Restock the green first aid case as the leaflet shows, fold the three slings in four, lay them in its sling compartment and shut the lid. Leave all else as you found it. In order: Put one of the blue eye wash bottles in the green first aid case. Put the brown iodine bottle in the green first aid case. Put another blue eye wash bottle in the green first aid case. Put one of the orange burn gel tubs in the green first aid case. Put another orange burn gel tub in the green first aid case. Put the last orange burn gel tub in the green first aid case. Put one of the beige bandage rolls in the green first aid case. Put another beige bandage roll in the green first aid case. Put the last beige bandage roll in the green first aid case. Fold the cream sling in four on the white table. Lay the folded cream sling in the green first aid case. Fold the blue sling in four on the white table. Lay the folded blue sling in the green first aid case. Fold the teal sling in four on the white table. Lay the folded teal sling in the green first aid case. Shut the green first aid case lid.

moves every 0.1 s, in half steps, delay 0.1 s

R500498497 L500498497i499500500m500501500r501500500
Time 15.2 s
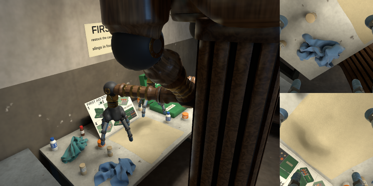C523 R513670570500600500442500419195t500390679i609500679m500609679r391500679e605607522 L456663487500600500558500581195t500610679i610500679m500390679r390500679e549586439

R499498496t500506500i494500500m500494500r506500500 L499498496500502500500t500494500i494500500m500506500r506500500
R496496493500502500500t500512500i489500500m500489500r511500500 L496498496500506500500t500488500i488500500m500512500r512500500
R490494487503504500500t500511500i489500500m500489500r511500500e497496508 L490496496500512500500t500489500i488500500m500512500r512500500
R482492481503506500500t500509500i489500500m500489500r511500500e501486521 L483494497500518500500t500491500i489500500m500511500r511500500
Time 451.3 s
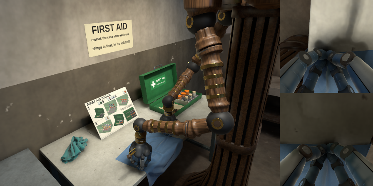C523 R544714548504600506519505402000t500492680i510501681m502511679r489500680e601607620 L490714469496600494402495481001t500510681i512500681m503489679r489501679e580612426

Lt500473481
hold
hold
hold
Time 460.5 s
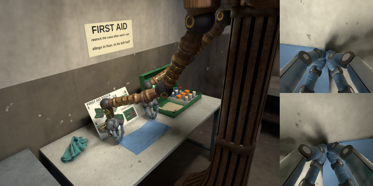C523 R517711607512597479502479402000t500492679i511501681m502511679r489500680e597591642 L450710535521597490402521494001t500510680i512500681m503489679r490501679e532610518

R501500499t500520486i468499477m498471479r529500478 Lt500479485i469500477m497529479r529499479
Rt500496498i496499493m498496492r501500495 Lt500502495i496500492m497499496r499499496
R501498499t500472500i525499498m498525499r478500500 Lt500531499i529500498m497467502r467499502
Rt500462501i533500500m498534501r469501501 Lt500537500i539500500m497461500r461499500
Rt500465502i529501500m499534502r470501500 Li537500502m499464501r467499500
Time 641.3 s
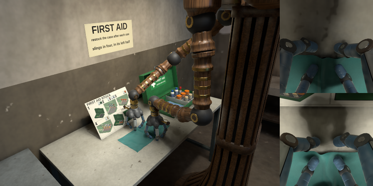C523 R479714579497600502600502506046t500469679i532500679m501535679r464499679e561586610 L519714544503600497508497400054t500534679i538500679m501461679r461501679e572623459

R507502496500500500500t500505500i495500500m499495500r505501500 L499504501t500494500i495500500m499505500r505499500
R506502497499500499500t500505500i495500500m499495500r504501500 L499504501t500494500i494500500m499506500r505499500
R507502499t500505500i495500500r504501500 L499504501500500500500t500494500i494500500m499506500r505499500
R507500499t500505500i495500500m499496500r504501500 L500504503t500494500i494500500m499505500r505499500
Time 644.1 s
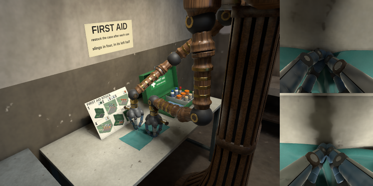C523 R482713576502600497600498506000t500492683i508501683m500511682r489499682e562586610 L515713547498600502507502400000t500505681i512499682m503489674r487497679e572623459

hold
hold
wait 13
R504498501 L504500499
R506492500 L503494497
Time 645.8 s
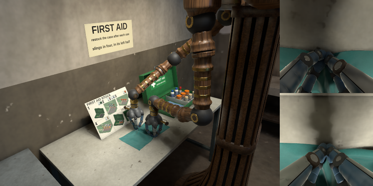C523 R482713576502600497600498506000t500491683i508501683m500511682r489499682e562586610 L515713547498600502507502400000t500505681i512499682m503489674r487497679e572623459

R503484500 L503482497
R503474500499500499500 L503472500501500501500
R503464500r538501471 L503466500
R503460500 L504464499
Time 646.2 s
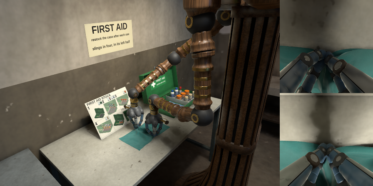C523 R482711576503600497600498506000t500491683i508501683m500511682r489499682e562585613 L515711547498600502507502400000t500505681i512499682m503489674r487497679e572623458

R503462500 L504462499
R504462499500500497500 L503462500501500501500
R503460500 L503462500
R503460500 L503462497
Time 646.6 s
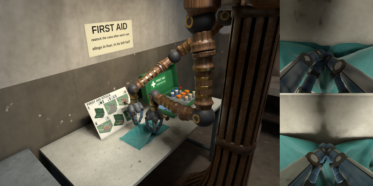C523 R482702576503600497600497506000t500492683i508501683m500512682r489499682e563583618 L516702547497600503507504400000t500505681i512499682m503489674r487497679e573622456

R503462500 L503462497499500501500
R503462500e494482517 L503462500
R503466500499498499500 L503466500
R504470501 L503472497500500500500
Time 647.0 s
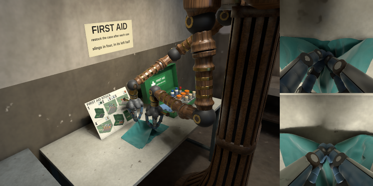C523 R482694576504600497600497506000t500492683i508501683m500512682r489499682e564580623 L516694547496600503507504400000t500505681i512499682m503489674r487497679e574622455

R504480499 L501480499
R503486500 L503488500
L503494500
hold
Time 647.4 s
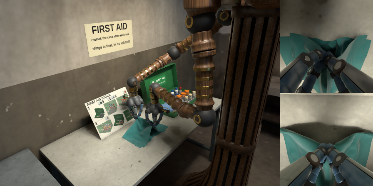C523 R483689576504600496600496507000t500492683i508501683m500512682r489499682e564578626 L516689546496600504507504400000t500505681i512499682m503489674r487497679e574622455

hold
hold
hold
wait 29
R501502499 L503502500
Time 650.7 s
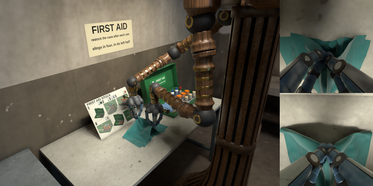C523 R483688576504600496600496507000t500492683i508501683m500512682r489499682e564578626 L516688546496600503507504400000t500505681i512499682m504489674r487497679e574622455

R501508499 L503508500
R503516500 L501516499
R503524500 L501524499
R503530497 L503532500
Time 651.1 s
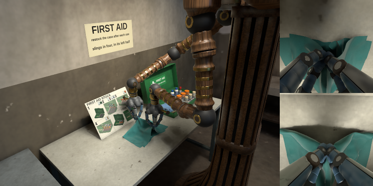C523 R482691576505600496600496507000t500492683i508501683m500512682r489499682e564579624 L516691546496600503507504400000t500505681i512499682m503489674r487497679e574622455

R503534497 L501534501501500501500
R503536500 L503536500
R503536500 L503536500
R503532500501502501500 L503532500
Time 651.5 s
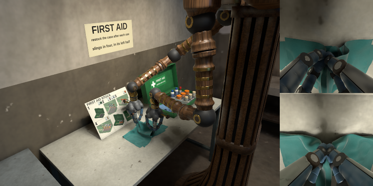C523 R482698576505600496600495507000t500492683i508501683m500512682r489499682e563582620 L516698546496600504507504400000t500505681i512499682m504489674r487497679e574622455

R503526500 L503526500
R501518499 L503518500
R503510500 L503510500
hold
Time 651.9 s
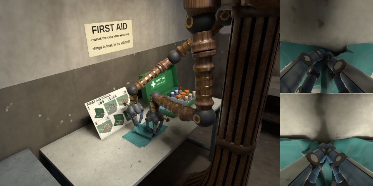C523 R482705576505600497600496506000t500492683i508501683m500512682r489499682e563584616 L516705547496600504507504400000t500505681i512499682m504489674r487497679e574622456

hold
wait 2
Rt500531482i458499472m500461473r537501472 Lt500472483i460501471m496521486r533503477
Rt500518489i475499484m500476482r521501483 Lt500487491i479501486m496510493r519503486
Rt500494496i504499494m500505494r492501496 Lt500511498i505501494m496489502r494503497
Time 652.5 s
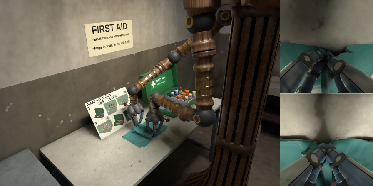C523 R483705576504600497600496506001t500491683i508501683m500512682r489499682e563584616 L516705547496600504507504400000t500505681i512499682m504489674r487496679e574622455

Rt500473496i527499496m500521496r477501499 Lt500528499i523501497m496476505r478504500
Rt500473497i528499497m500526499r476501501 Lt500533497i525501499m496472506r475503501
Ri524499499m500523501r478501500 Lt500526498i521500501m499480504r478501502
Rt500492499i512500500m500511501r490501499 Lt500510499m500492501r491500501
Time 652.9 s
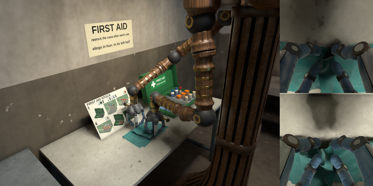C523 R483705576504600497600496506036t500471680i525500679m500526678r472499679e563584616 L516705547496600504507504400038t500528680i527500679m500470678r471500678e574622455

Lt500501501
Li501500500m500501500r501500500
Lt500499500r501500500
hold
R500498500 L504500499
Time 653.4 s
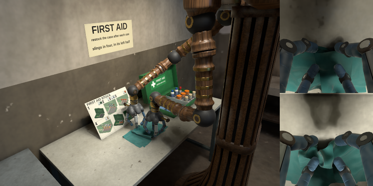C523 R483705576504600497600496506055t500463679i537500679m500537679r463500678e563584616 L516705547496600504507504400055t500537679i537500679m500463679r462500679e574622455

R499498501 L507500496
R500498503 L509498494
R500496503 L509496494
R499488501 L509490494
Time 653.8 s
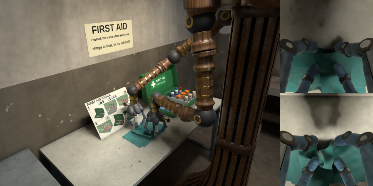C523 R482705576504600497600496506055t500463679i537500679m500537679r462500678e563584615 L517705546496600504507504400055t500537679i537500679m500463679r462500679e574622455

R499482501 L510482496
R499478504 L510478496
R500478506e494486511 L507478496
R499478504 L507480496
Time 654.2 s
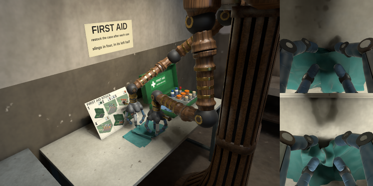C523 R481702577504600497600496506055t500463679i537500679m500537679r462500678e562583617 L519701545495600504507504400055t500537679i537500679m500463679r462500679e575622453

R499478501 L509480494
R499478501 L509480494
R499478501 L507480496
R499478504 L507480496
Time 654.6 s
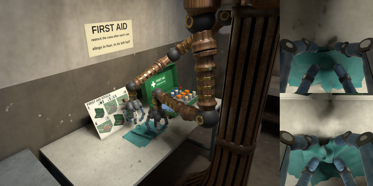C523 R480697577504600497600496506055t500463679i537500679m500537679r462500678e562581620 L520697544495600504507504400055t500537679i537500679m500463679r462500679e576621451

R499480504 L509480497
L507488499
R503496500
hold
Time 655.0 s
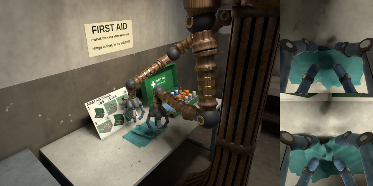C523 R480694578504600497600496506055t500463679i537500679m500537679r462500678e562579621 L521694543495600504507504400055t500537679i537500679m500463679r462500679e577621450

hold
L501498499
Rt500503500i497500500m500497500r502500500 Lt500497500i496500500m500503500r503500500
R504498501500502500500t500504500i495500500m500496500r504500500 L497498497500502500500t500495500i495500500m500504500r505500500
R507498504500506500500t500504500m500495500 L492500497500506500500m500504500
R511498509501510501500m500497500r504500500 L483500494497512500500t500497499i495500498m500505498r505500498
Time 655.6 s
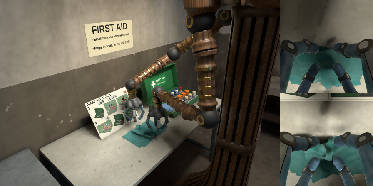C523 R480694578504600497600496505049t500466679i534500679m500535679r465500678e562579621 L520694542496600504506504400049t500534679i534500679m500466679r465500679e576621450

R515498510501516501500t500505498i493500497m500493497r507500497 L475498491497516500500t500491496i486500494m500513494r513500494
R518498513500520500500t500501500i499500500m500499500r501500500 L468498490500520500500t500498499i497500499m500502499r503500499
R518498516500522500500t500503499i494500498m500494498r505500498 L463498488500522500500t500496498i494500497m500505498r506500498
R518498516501522501500t500506497i490500496m500490496r509500496 L462498487497522500500t500505503i508500504m500494504r494500504
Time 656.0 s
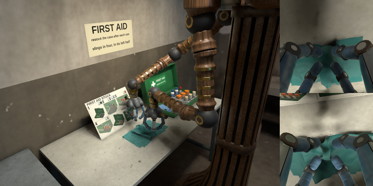C523 R483694581503600497600496492041t500469678i530500678m500530678r469500677e565581625 L514694540497600504492503400035t500528677i526500676m500473676r473500676e575621451

R520500514501522501500t500499501i503500501m500502501r498500501 L462498487497522500500t500504502i506500503
R520500514501522501500 L462500487499522499500
R521498516501522499500 L462500487499522499500
R520498517501524499500t500498501r497500502e514502514 L462498484499522501500i501500500
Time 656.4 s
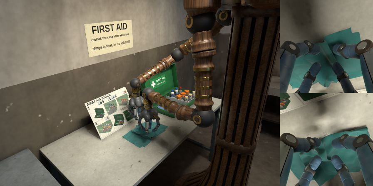C523 R486694584502600497597497475041t500469678i530500678m500530678r469500678e571583629 L505694537499600503475502403044t500532679i531500679m500469679r469500679e572622454

R518498516501524501500 L460498486499522501500r499500500
R520498514501522501500 L462498487497522500500
R520500514501522499500 L463498488497522500500
R520500514501522499500 L462498487499522501500
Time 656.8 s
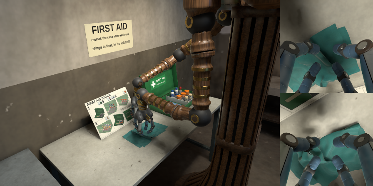C523 R490694588501600498591498458044t500468679i532500679m500532679r467500679e576585632 L496694534499600502458501409044t500532679i532500679m500468679r468500679e570623458

R520498514501522501500 L463498488499522501500
R518498516501522501500 L466500491497522500500
R520498517501522499500 L468500496499522501500
R520498514501522499500 L469502500499522501500
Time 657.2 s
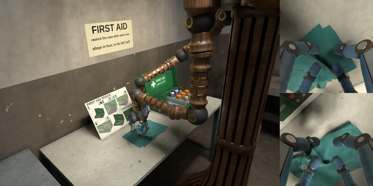C523 R494694592501600499582499442044t500468679i532500679m500532679r467500679e581587635 L487694532500600501443501418044t500532679i532500679m500468679r468500679e567624462

R520500514501524501500 L472504505499524501500
R518502513501522501500 L473504510499524501500
R517502514503522500500 L476504513497522503500
R518502513501522499500 L476504515497522503500
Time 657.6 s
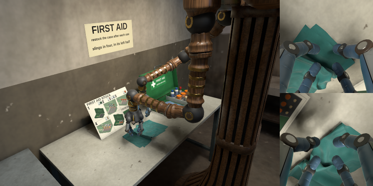C523 R497694595500600499572500430044t500468679i532500679m500532679r467500679e587589636 L481695533500600500430500428044t500532679i532500679m500468679r468500679e564624469

R517504511501522499500 L476504515499522501500
R515506510503522500500 L477504514499522501500
R515506510503522500500 L474504514499522501500
R515506510503522497500 L476504513499522501500
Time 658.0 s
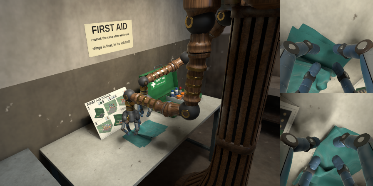C523 R501696598501600501557501418044t500468679i532500679m500532679r467500679e591592636 L475697537499600498418498443044t500532679i532500679m500468679r468500679e561624476

R514508509503524497500 L477506514499522501500
R515508510503524500500 L477506514497522503500
R515508510503522500500e510506499 L476504515497522503500
R517508509501522499500 L476504515499522501500
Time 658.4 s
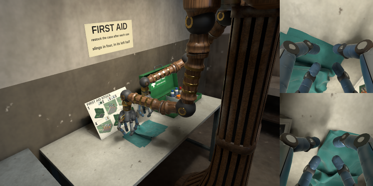C523 R504698600502600503541502409044t500468679i532500679m500532679r467500679e594595635 L469699540498600497409497459044t500532679i532500679m500468679r468500679e557624483

R517506509501522499500 L476504515499522501500
R514506509503522500500 L476504513499522501500
R514506509504522499500 L476504513499522501500
R515508510503522497500 L476504515500522503500
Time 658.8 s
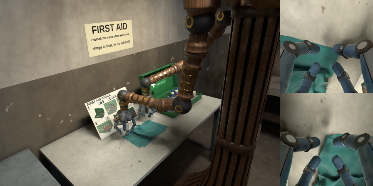C523 R506699602503600503526503404044t500468679i532500679m500532679r467500679e598597635 L463700542498600496404497473044t500532679i532500679m500468679r468500679e554623490

R515508510503522500500 L477506514499522504500
R514506509503520500500 L480504511499520501500
R511504506501516499500 L484502510499516501500
R507502504501512499500 L487500507499512501500
